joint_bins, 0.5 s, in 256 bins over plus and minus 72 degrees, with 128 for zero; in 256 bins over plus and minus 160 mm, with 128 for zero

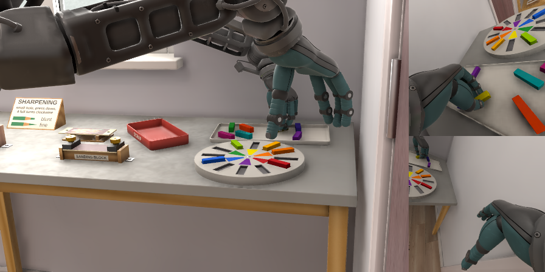R joints -48 31 32 144 49 -65 -9, 301 -353 217, 0 -1 -100, 96 29 0, 96, tips 15 -12 123, 21 106 124, 4 106 125, -13 107 122. L joints 37 41 -57 63 98 -53 -78, 537 270 25, 0 0 -100, -27 96 0, 12, tips 15 -32 125, 24 -59 126, 7 -59 126, -10 -40 66. Torso joints 532. Base. Camera -27 -1016 428, 25 92 -30, 96 -27 -4

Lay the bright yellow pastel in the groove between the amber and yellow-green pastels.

128 128 128 128 128 128 128 255 128 128 128 128 128 128 128 128 128 128 128 128 128 132 128 137 125 129 137 0 129 122 128 128 128 127 128 131 127 128 128 124 128 128 128 128
